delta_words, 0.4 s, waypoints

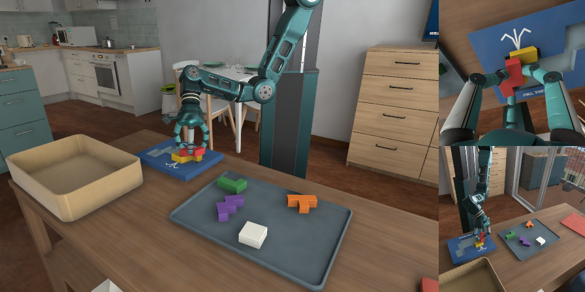R -112 405 871, -8 100 -1, -14 0 99, 47, tips 0 -13 151, 24 14 154, -48 27 153. Base. Camera 475, -1 42 91, 100 2 0

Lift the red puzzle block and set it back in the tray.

R up 9 close 15t500518491i480489491m520489497 B500500500
